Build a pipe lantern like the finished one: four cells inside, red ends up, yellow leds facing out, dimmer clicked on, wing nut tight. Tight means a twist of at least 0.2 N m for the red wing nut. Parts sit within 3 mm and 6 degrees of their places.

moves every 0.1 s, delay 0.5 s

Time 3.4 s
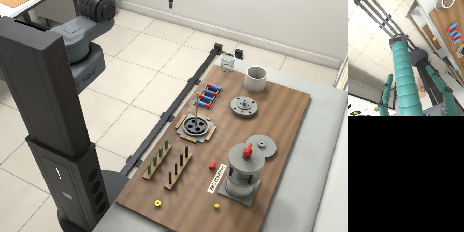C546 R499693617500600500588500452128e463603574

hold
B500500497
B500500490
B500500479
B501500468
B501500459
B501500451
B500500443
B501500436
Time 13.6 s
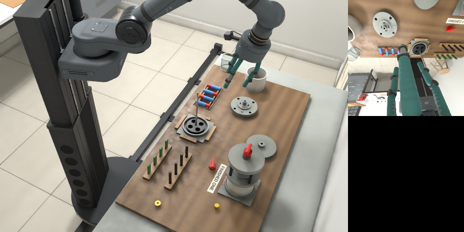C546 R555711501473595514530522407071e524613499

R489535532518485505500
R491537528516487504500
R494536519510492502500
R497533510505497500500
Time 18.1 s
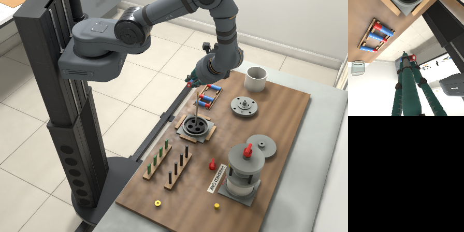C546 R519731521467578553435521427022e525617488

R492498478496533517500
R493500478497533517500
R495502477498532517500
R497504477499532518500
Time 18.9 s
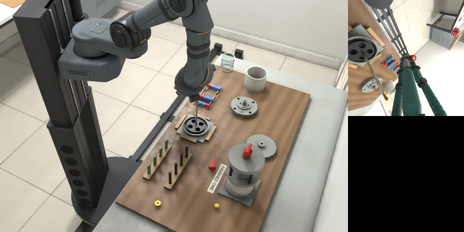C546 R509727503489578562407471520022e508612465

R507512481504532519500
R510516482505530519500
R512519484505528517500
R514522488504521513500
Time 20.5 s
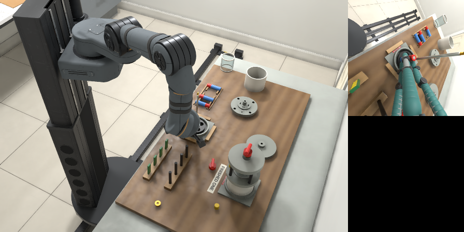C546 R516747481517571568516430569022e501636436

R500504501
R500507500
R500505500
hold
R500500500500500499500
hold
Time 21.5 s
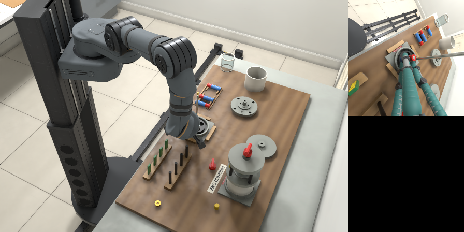C546 R516749481517571568516430569022e501638436

hold
hold
hold
hold
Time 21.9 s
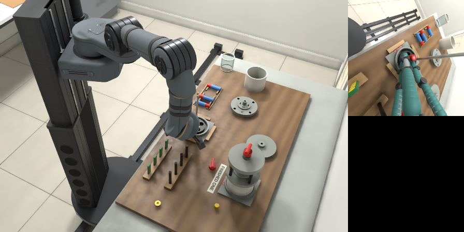C546 R516750481517571568516429569022e501639435

hold
R499492493
R498483484
R500473478
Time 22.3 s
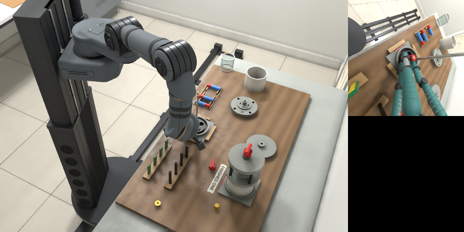C546 R516751481517571568516429569026e501640435

R505467476500500501504
R517466485500498503500
R527468498498495506500
R534474513495491512500
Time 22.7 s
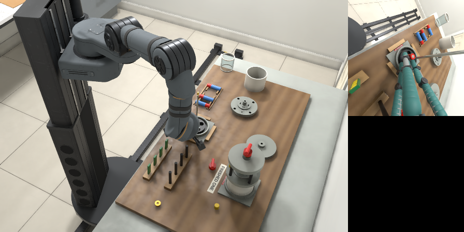C546 R516748479517571568516430569026e500638435

R535481526493487518500
R531490537491484521500
R525498543491483521500
R518504547490484521500
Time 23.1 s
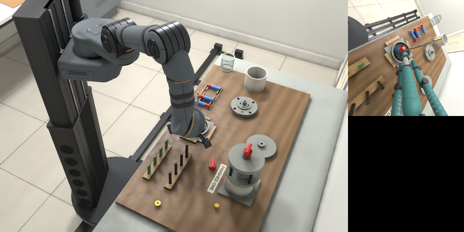C546 R520734471514572568516431570030e497627437

R510509549490484521500
R503515549491485519500
R498520546492487516500
R492525543495492510500
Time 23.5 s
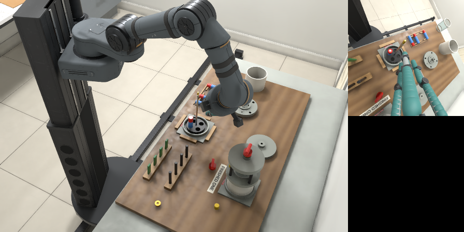C546 R534727483480579558518444581030e514623458

R488530538
R489532526
R493532515
R498527506
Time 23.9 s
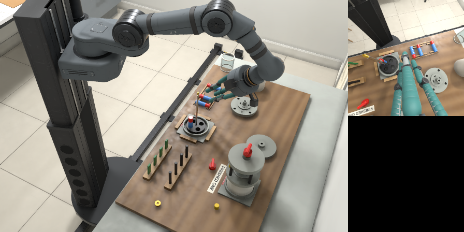C546 R538732504444574539512461591030e534638483

R501520501
R501510499
R500503500
hold
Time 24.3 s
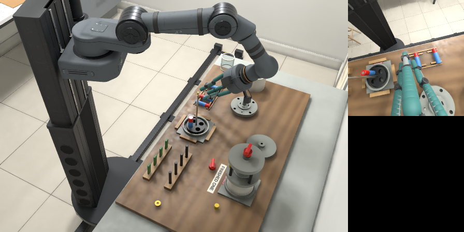C546 R534745518438571533510465593030e540649498

hold
hold
R499505499
R498511499
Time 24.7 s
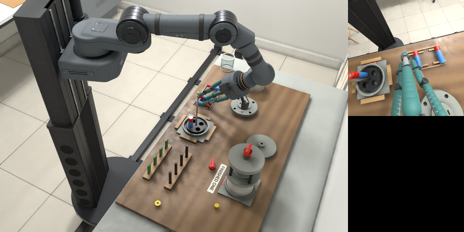C546 R534752519438571534510464593030e540656499

R499513500
R500511500
R500506500
hold
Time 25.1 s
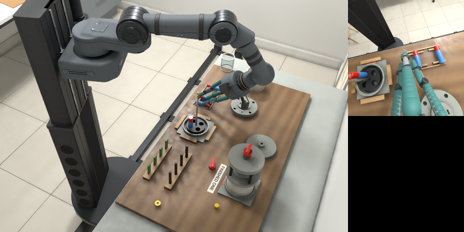C546 R534752519439571534510464593030e540656499

hold
R501500500500500500482
hold
R500500500
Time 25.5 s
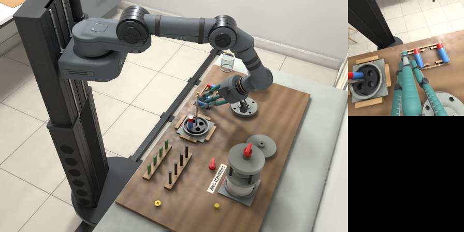C546 R534757519438571534510464593030e541660499

hold
hold
hold
hold
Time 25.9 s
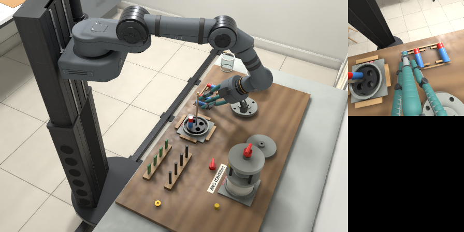C546 R534757519439571534510464593025e541661499

hold
R500489500
R500478499501498499500
R502474496507491496500
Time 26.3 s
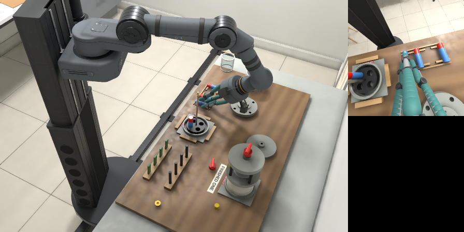C546 R534757519439571534510464593021e541661499

R503475492514484493500
R504481489520478491500
R505487488523474489500
R505490487523473489500
